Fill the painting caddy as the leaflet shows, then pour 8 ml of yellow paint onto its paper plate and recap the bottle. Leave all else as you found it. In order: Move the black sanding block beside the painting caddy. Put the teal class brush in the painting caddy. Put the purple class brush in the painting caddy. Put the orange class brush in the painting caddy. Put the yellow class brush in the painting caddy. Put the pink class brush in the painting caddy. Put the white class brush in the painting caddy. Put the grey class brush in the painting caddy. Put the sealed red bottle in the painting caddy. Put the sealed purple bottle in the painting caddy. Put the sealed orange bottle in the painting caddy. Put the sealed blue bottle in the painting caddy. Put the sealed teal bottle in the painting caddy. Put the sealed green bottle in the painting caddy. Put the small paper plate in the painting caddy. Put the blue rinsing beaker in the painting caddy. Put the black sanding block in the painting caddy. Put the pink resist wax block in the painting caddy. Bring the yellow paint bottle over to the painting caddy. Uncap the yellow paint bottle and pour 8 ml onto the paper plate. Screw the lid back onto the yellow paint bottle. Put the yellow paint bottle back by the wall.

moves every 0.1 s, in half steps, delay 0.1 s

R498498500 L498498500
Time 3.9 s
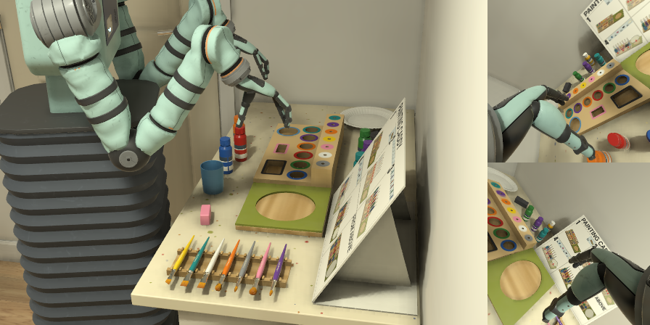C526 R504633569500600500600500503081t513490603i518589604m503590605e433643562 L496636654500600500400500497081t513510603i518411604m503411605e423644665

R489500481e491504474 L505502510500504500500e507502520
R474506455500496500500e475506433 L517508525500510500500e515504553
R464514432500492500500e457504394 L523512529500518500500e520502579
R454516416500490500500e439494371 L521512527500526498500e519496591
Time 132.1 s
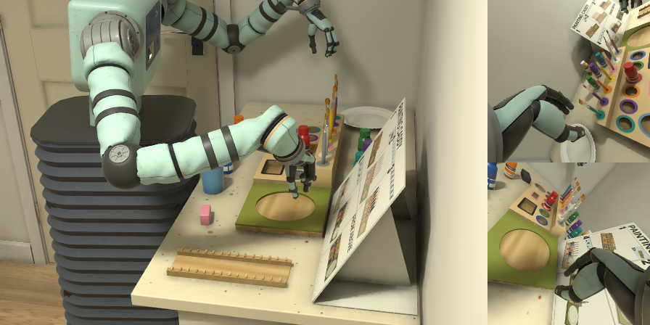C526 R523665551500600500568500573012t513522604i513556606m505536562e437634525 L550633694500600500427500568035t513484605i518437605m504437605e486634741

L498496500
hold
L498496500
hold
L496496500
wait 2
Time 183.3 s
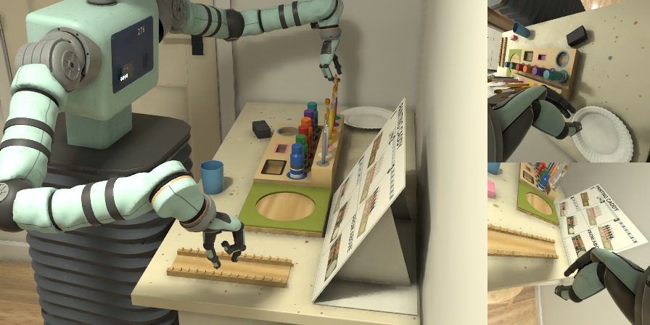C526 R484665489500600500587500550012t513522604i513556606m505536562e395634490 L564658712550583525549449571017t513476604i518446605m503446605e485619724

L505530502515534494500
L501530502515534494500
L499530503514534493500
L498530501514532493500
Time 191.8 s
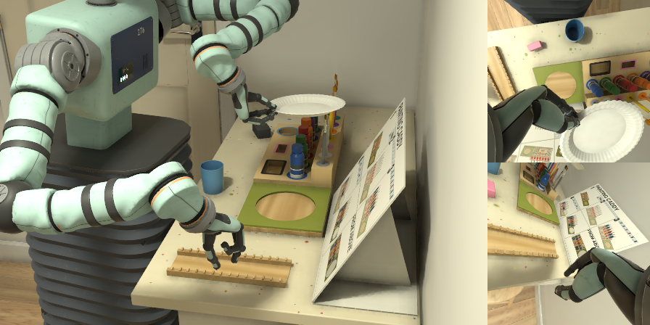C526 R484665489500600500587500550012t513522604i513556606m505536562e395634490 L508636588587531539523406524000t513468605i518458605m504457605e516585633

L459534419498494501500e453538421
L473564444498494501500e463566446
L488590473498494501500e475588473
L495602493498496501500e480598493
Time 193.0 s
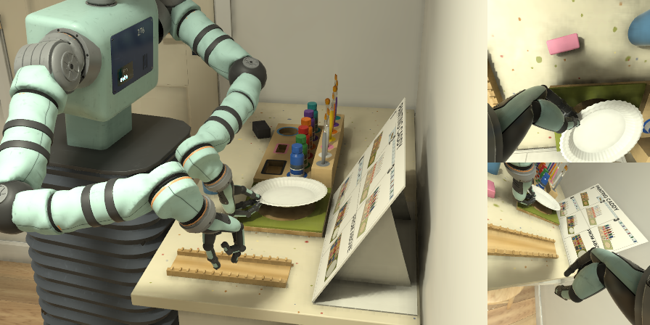C526 R484665489500600500587500550012t513522604i513556606m505536562e395634489 L499682570582531547521406526000t513468605i518458605m504457605e496623616

hold
hold
hold
hold
L500498504
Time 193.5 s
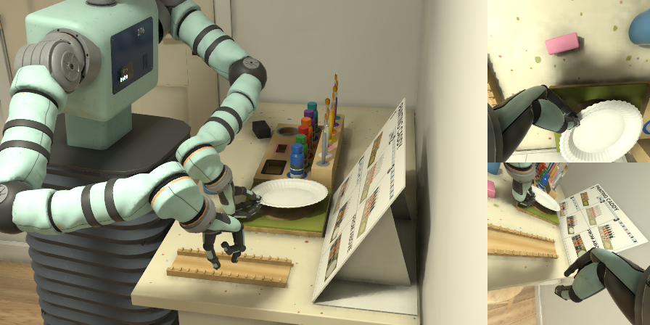C526 R484665489501600500587500550012t513522604i513556606m505536562e395634489 L499682570583532547521406526000t513468605i517458605m504457605e497623617

hold
hold
hold
L499498503496500508500
L501500502494500517500
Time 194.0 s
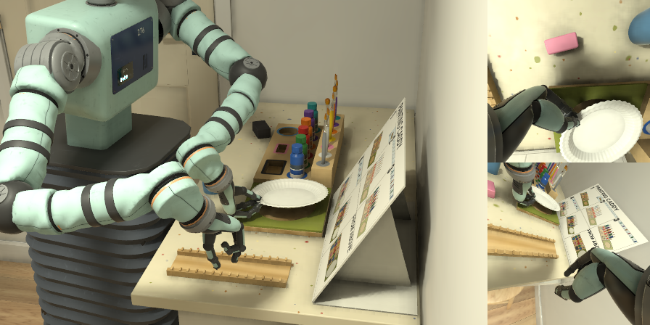C526 R484665489500600500587500550012t513522604i513556606m505536562e395634489 L499682570583532547521406526000t513468605i517458605m504457605e497623617

L501502504493502522500
L504502505494502524500
L503502503492500524500
L503502503492500524500
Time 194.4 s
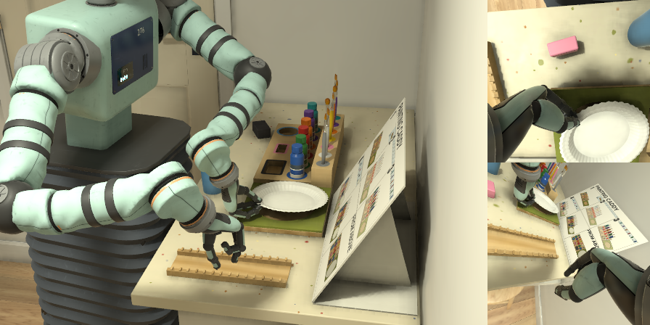C526 R484665489501600500587500550012t513522604i513556606m505536562e395634490 L499684570577546544536412530000t513468605i517458605m504457605e500625622

L503502503492502524500
L501504504492502524500
L501502504493502522500
L501500502494500517500
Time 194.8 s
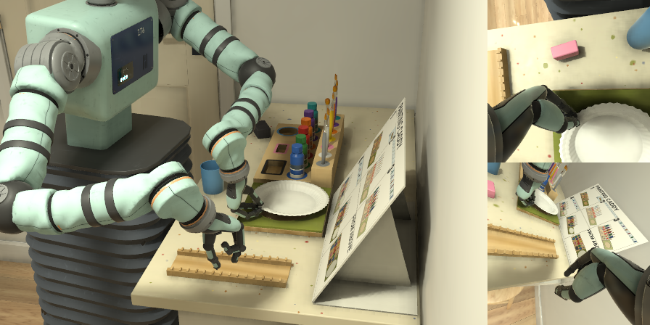C526 R484665489501600500587500550012t513522604i513556606m505536562e395634490 L500685570567562541552422535000t513468605i517458605m504457605e502627627

L501498502
hold
L499498503
hold
Lt502489497i500504499m500503499
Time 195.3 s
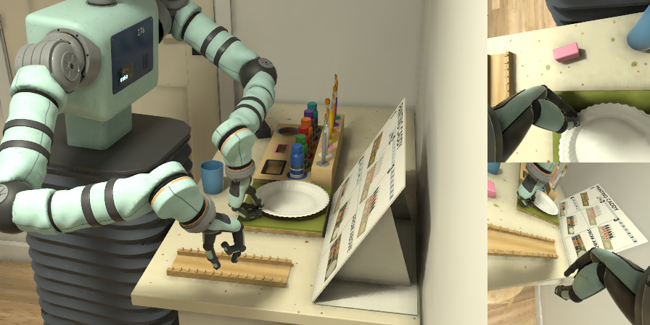C526 R484665489501600500587500550012t513522604i513556606m505536562e395634490 L500686570562568539557427536000t513468605i517457606m504457606e503628629

L499496503t501496499i500501500m500501500
Lt500501500i500499500m500499500
Lt500502500
L499498503t500502499i499499500m500498499
Lt500502500i500497501m500497500
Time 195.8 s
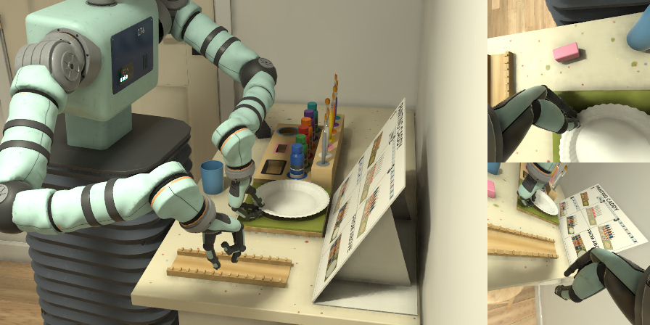C526 R484665489500600500587500550012t513522604i513556606m505536562e395634490 L500686570562568539557427536002t513470605i517457606m504455606e503628629

L494494502t500505500i500491501m500494500
L479480491t500507500i500487499m500493500
L464462479499500503500t500501499i501492500m500499499
L468432482492496512500t500503499i501494498m500496499
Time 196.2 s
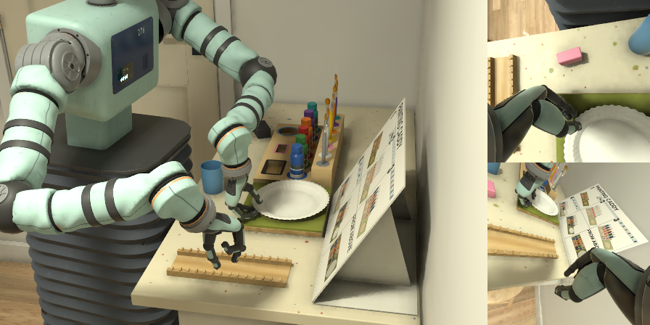C526 R484665489500600500587500550012t513522604i513556606m505536562e395634490 L497684568562568539558427537014t513476605i517450607m504449606e503627628

L482408496484492519500t500508500i500492499m500491500
L486404525479490525500t500514500i500488499m500485500e539470547
L482414549478490527500t500517500i500484500m500483500e541482570
L473438570478490527500t500518500i500482500m500482500e535500587
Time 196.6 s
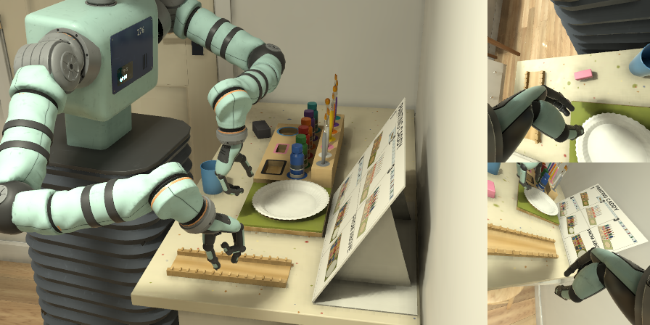C526 R484665489501600500587499550012t513522604i513556606m505536562e395634490 L492665569549581532565442548034t513484605i518438605m504438605e508620631

L462464587480488527500t500515500i500484500m500485500e523520602
L459482595480488527500t500509500e509536614
L457492597480488527500i500496500e492546622
L457500597480490527500
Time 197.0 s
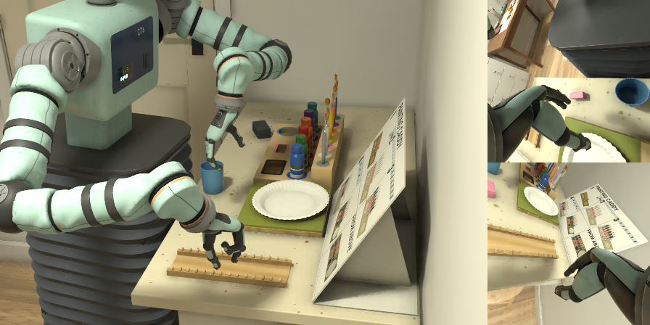C526 R484665489501600500587500550012t513522604i513557606m505536562e395634490 L483659587529593520570465562068t513501605i518420605m504421605e514624654

L457510597480490527500
L461530589481490529500
L469548576480490527500
L480556548484492519500e413556592
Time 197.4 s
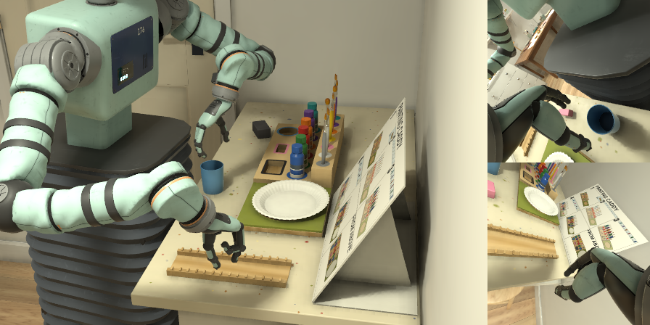C526 R484665489501600500587499550012t513522604i513556606m505536562e395634490 L474664606508599506570490570069t513502605i518420605m504421605e505635683

L491554521492494512500e434542546
L498532505e468522516
hold
L500500500500500500500
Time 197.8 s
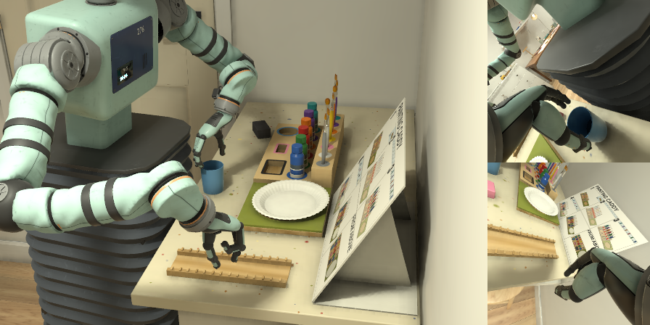C526 R484665489500600500587500550012t513522604i513556606m505536562e395634490 L472673611500600500568500573069t513502605i518420605m504421605e491644696

L499498503
hold
L499500503
L498510501
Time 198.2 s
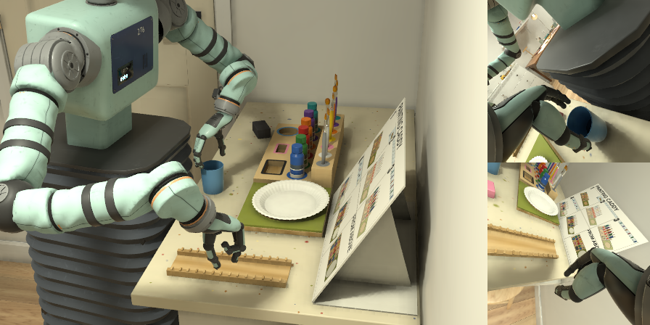C526 R484665489501600500587500550012t513522604i513556606m505536562e395634490 L472673611500600500568500573069t513502605i518420605m504421605e491645697

L498522501
L498526501
L498524501500502500500t500497500i500502500m500503500
L499514503t500495500i500505500m500505500
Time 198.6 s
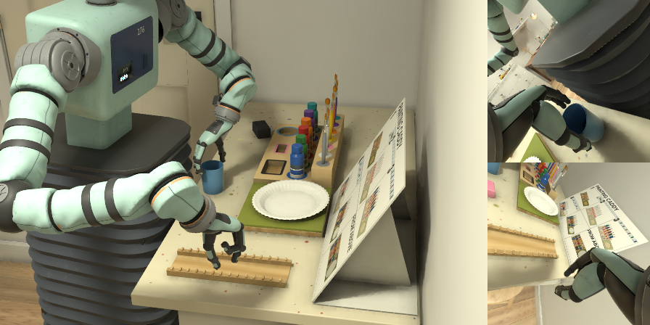C526 R484665489500600500587500550012t513522604i513556606m505536562e395634490 L472678610500600500568500573069t513502605i518420605m504421605e488646697

L499504503m500505500
L498502501t500496500i500504500m500505500
Lt500496500i500505500m500505500
L499500503t500496500m500505500
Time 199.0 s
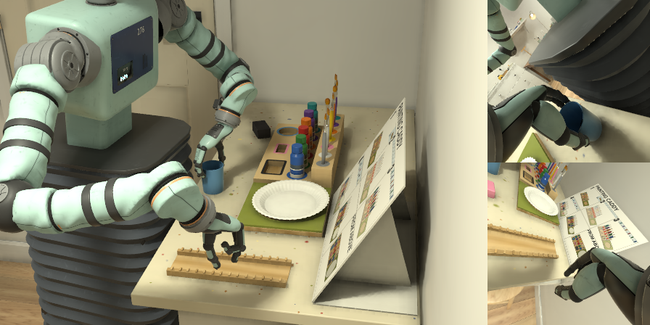C526 R484665489500600500587500550012t513522604i513556606m505536562e395634490 L472680610500600500569500573058t513496605i518426605m504427605e487647697

Lt500496500i500505500m500505500
Lt500501500i500505500m499500500
Lt500501500i500501500m500499500
Lt500495500i500501500m500501500
Lt500489500i500503500m500503500
Lt501487499i500506499m500504499
Lm500504499
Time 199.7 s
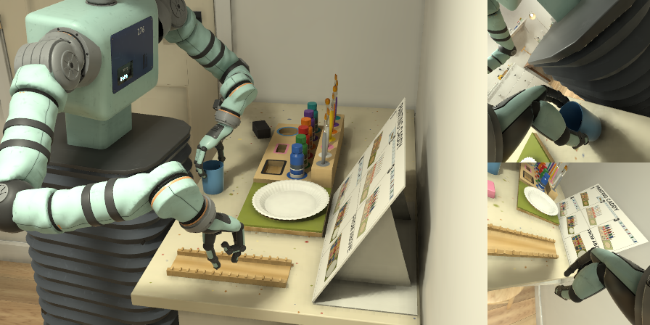C526 R484665489500600500587500550012t513522604i513556606m505536562e395634490 L472680611500600500569500573052t513494605i518430605m503430605e487648697

Lt500489499i500508499m500506499
hold
hold
L502466506500496500500
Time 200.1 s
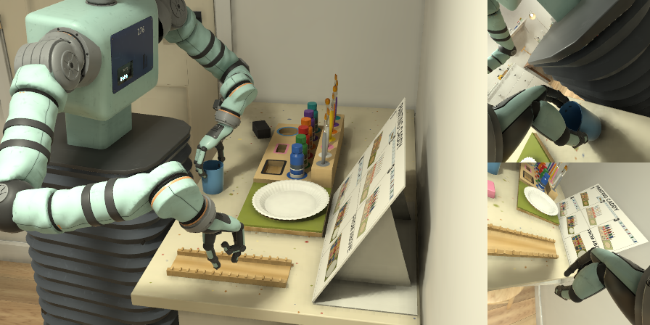C526 R484665489500600500587500550012t513522604i513557606m505536562e395634490 L472680611500600500569500573050t513493604i518431605m503430605e487648697

L507436514500492500500
L526436540500486500500e514456544
L546450566500480500500e490448576
L557470583500476500500e470442592
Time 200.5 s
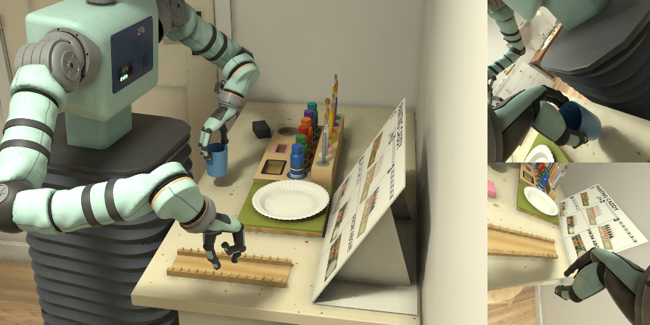C526 R484665489500600500587500550012t513522604i513556606m505536562e395634490 L477669616500600500562500578050t513493604i518431605m503430605e491641702

L560488591500476500500e455440592
L562496592500476500500e448442584
L563500589500476500500e448442571
L562500590502476499500e449444558
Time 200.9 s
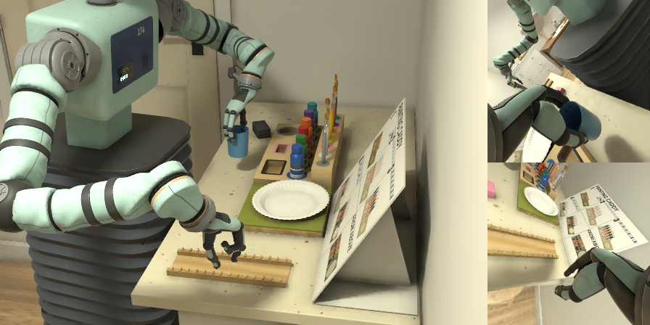C526 R484665489501600500587500550012t513522604i513556606m505536562e395634490 L490667635500600499547501588050t513493604i518431605m503430605e482628721

L562498590502476499500e451450546
L562498590502476499500
L562500590502476499500
L564500591502476499500
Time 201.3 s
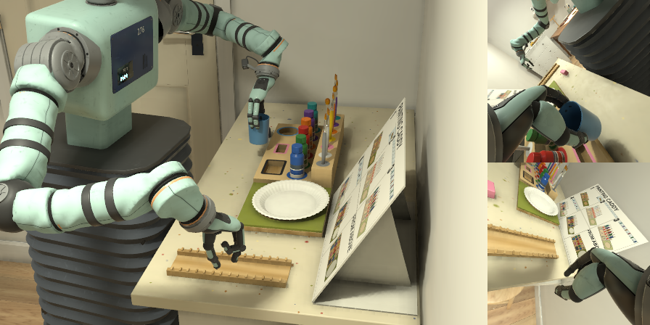C526 R484665489501600500587500550012t513522604i513557606m505536562e395634490 L505667654500600499530501595050t513493604i518431605m503430605e471617732

L564500591502476499500
L562500590502476499500e478492510
L558504587502476499500
L548514570501482497500
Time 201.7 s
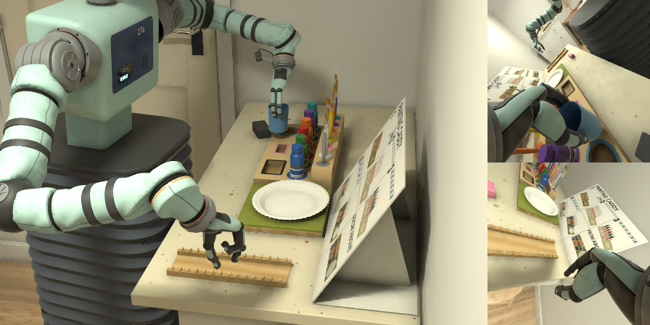C526 R484665489500600500587500550012t513522604i513556606m505536562e395634490 L519667673499600499512501599050t513493604i518431605m503430605e465613736

L531522548501490497500
L514514527502496499500
L504504509
hold
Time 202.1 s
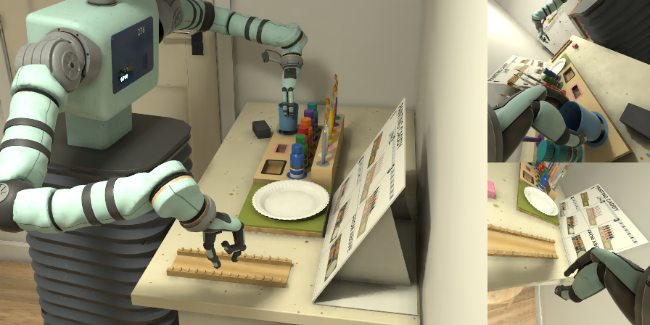C526 R484665489500600500587500550012t513522604i513556606m505536562e395634490 L525671682500600499506501600050t513493604i518431605m503430605e464615736

hold
hold
hold
L497496499
hold
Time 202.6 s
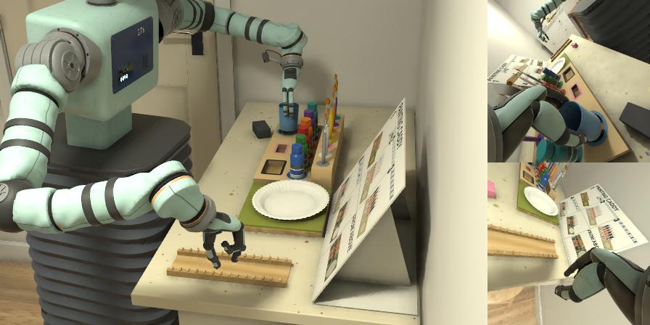C526 R484665489500600500587500550012t513522604i513556606m505536562e395634490 L525671682500600500506500600050t513493604i518431605m503430605e465615736

hold
hold
L497502499501500497500
L497508499
L497512499
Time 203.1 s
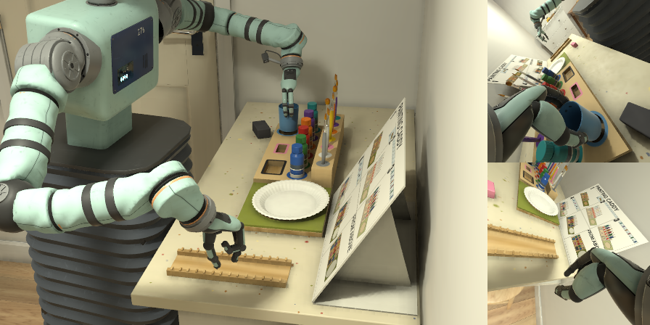C526 R484665489500600500587500550012t513522604i513556606m505536562e395634490 L525671682501600500506500600050t513493604i518431605m503430605e464615736

L499516498
L500520500
L498520501
L498512501
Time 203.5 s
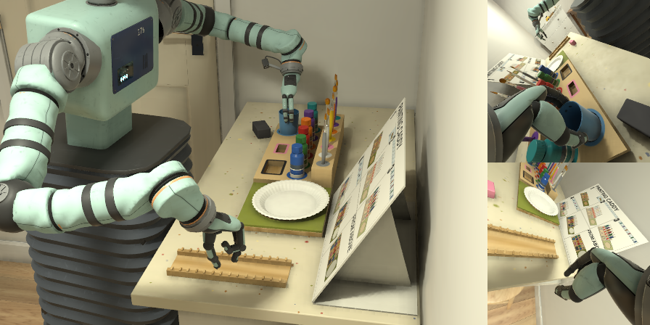C526 R484665489500600500587500550012t513522604i513556606m505536562e395634490 L525676682501600500506500600050t513493604i518431605m503430605e464618735

L498502501
L498498501502500499500
hold
L498498501
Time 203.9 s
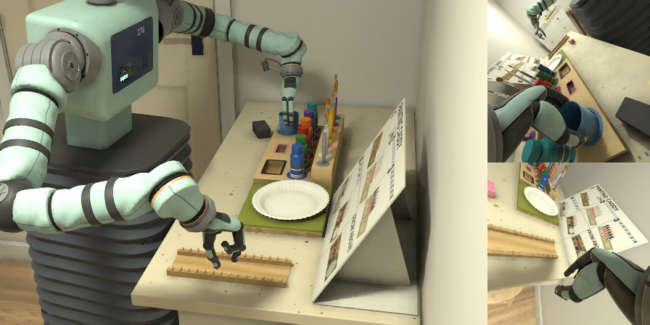C526 R484665489500600500587500550012t513522604i513556606m505536562e395634490 L525677682501600501506499600050t513493604i518431605m503430605e464619734

Lt501491500i499505500m501504500
Lt500497500i500502500m500501500
L498500501t500501500i500499500m500499500
Lt500501500i500499500m500499500
L498498501t500502500i500498500m500498500
L498494501t500502500i500497500m500497500
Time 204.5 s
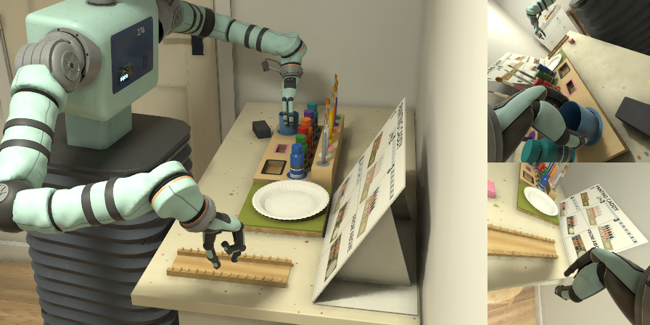C526 R484665489500600500587500550012t513522604i513556606m505536562e395634490 L525677682501600501506499600053t513495604i518429605m503429605e464619734

L498490501t500505500i500493500m500494500
L498468501m500494500
L494444502499498498500t500501500i500498500m500498500
L480430510500492494500t500504500i500495500m500495500
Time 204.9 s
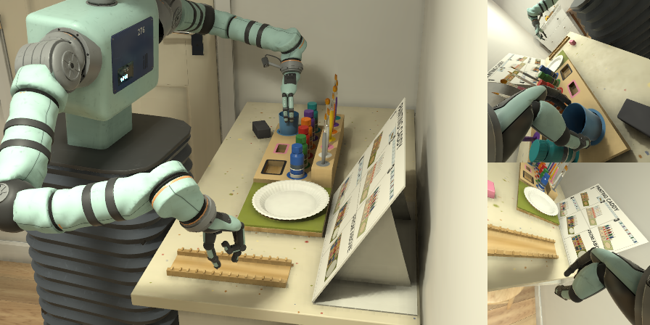C526 R484665489500600500587500550012t513522604i513556606m505536562e395634490 L525673682502600501506499600064t513499604i518423605m503423605e464617735

L465426520500488489500t500509500i500490500m500490500
L446446533499486485500
L431476543500484483500
L430512547503482484500
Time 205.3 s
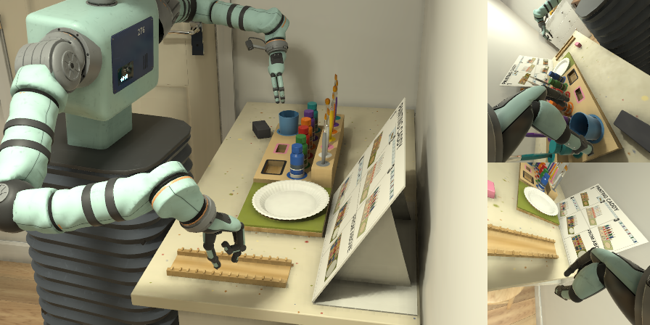C526 R484665489500600500587500550012t513522604i513556606m505536562e395634490 L516660687511599501496499600081t513507604i518413605m503414605e451608740

L441544541501484485500
L459570526501484485500e410568470
L477580513501484485500
L491570504502488489500
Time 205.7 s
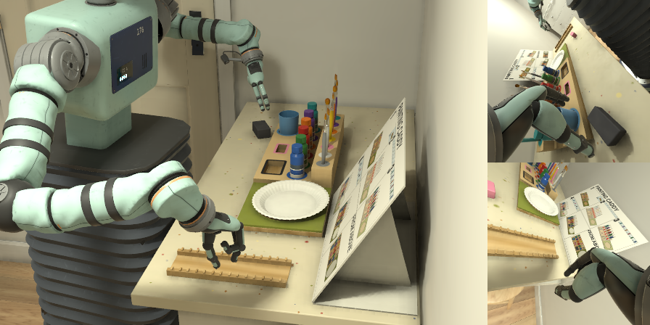C526 R484665489501600500587500550012t513522604i513557606m505536562e395634490 L506672695523597504483500599081t513508604i518413605m503413605e428618737

L496552500502494493500
L498526501501498497500
L498506501
hold
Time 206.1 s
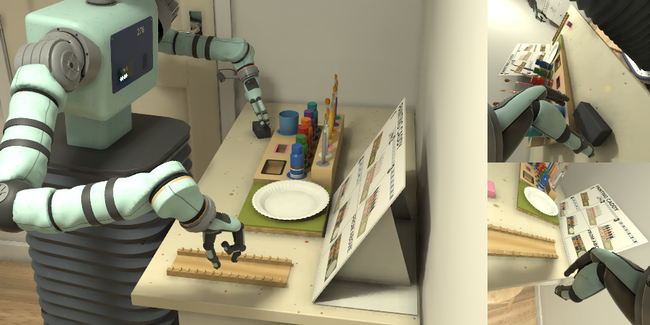C526 R484665489500600500587500550012t513522604i513556606m505536562e395634490 L506681695527596506479500598081t513508604i518413605m503413605e422628732

hold
L498510501
L501522502500498500500
L501526502
L501524502t500495500i500502500m500503500
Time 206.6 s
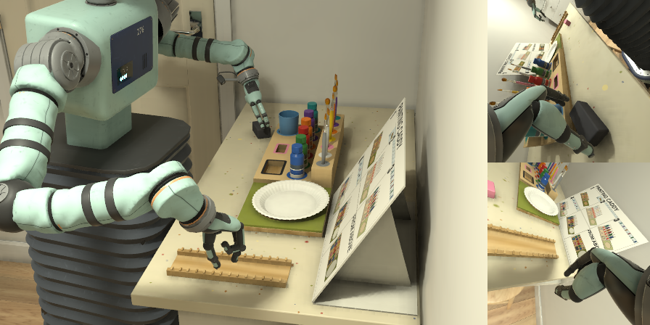C526 R484665489500600500587500550012t513522604i513556606m505536562e395634490 L506684695527596506478500598081t513508604i518413605m503413605e422629731

L501514502t500493500i500504500m500505500
L498504501t500494500i500505500m500505500
L498500501t500494500i500505500m500505500
L498500501t500494500i500505500m500505500
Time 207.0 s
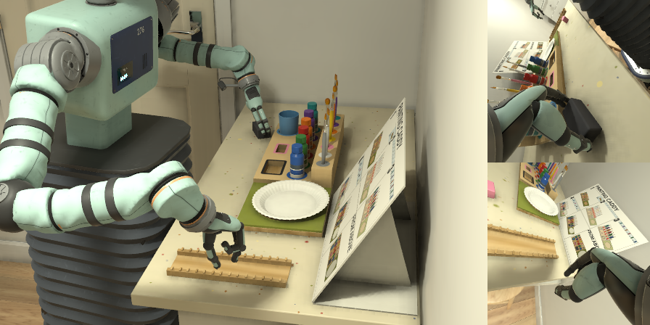C526 R484665489500600500587500550012t513522604i513556606m505536562e395634490 L506688696527596506478500598072t513502604i518417605m503417605e422631730

Lt500494500i500505500m500505500
L498500501i500503500m500501500
Lt501485501i500509501m500504500
Lt501475499i499515501m500507500
Lt502472498i499517501m500509500
Lt502472497i499518500m500510499
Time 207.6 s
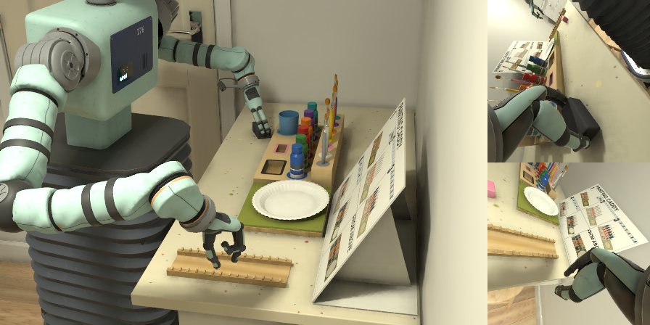C526 R484665489500600500587500550012t513522604i513556606m505536562e395634490 L506689696527596506478500598065t512498604i517421605m503420605e422632730

L499494498i500518500
L500470496500502500500
L500444489500504500500
L502438461500510500500
L506446430500516500500e538488516
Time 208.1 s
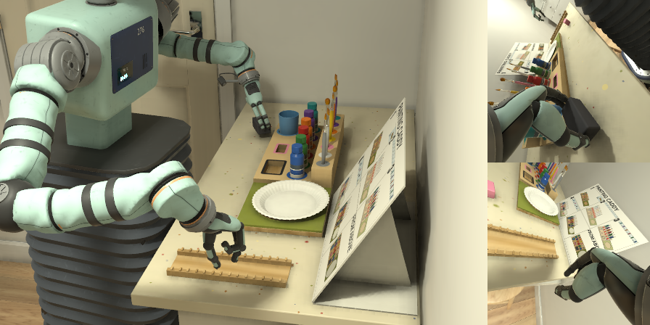C526 R484665489500600500587500550012t513522604i513556606m505536562e395634490 L506683694527596506479500598064t513498604i518421605m503421605e423628732

L508466412500518500500e551506506
L509484405498518501500e562516500
L508494403498518501500e570524493
L508496401498518501500e576530486
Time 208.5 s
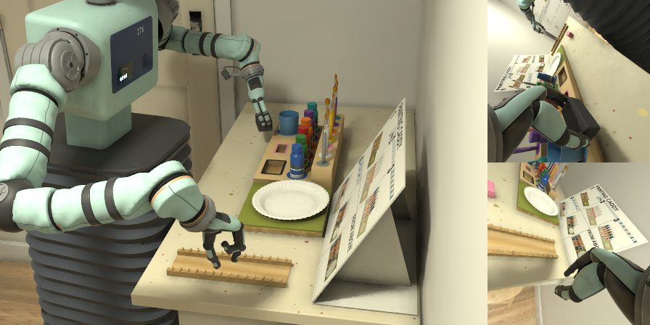C526 R484665489500600500587500550012t513522604i513556606m505536562e395634490 L507675676527596503492499600064t513498604i518421605m503421605e433628734

L507496399497518499500e580532481
L507496399499520498500e583536471
L508496401500520500500e583540460
L508496401498518501500
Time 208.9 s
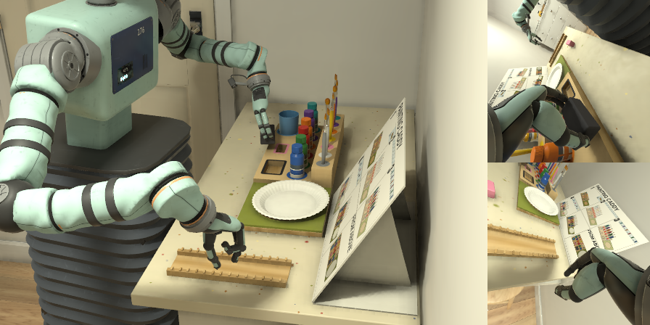C526 R484665489500600500587500550012t513522604i513557606m505536562e395634490 L509675654528596499506499600064t513498604i518421605m503421605e451635730

L507500399498518501500
L508504403497518499500
L506512425497512499500
L503518450498508501500e522534456
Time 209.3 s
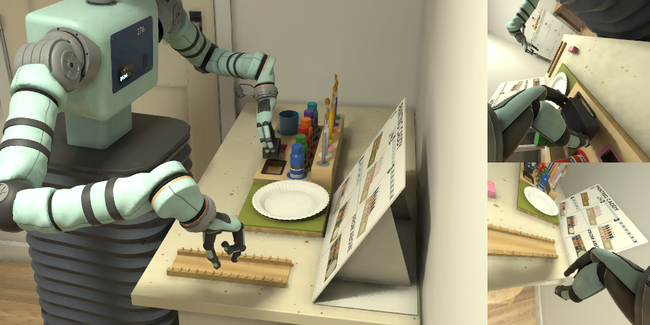C526 R484665489500600500587500550012t513522604i513556606m505536562e395634490 L511676632527596496519499598064t513498604i518421605m503421605e468643718

L499512475
hold
hold
hold
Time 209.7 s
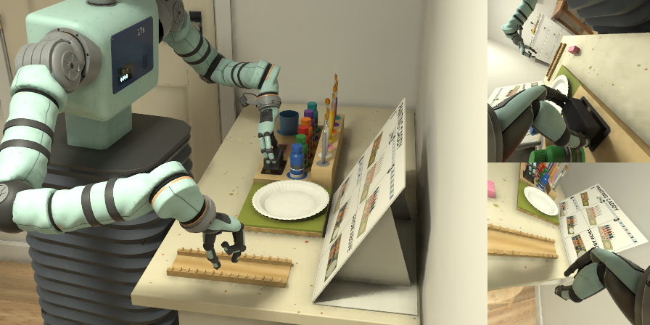C526 R484665489500600500587500550012t513522604i513557606m505536562e395634490 L512679625527596494523500597064t513498604i518421605m503421605e471648712

hold
hold
L501504502499500498500
L501510502499502496500
L498512501
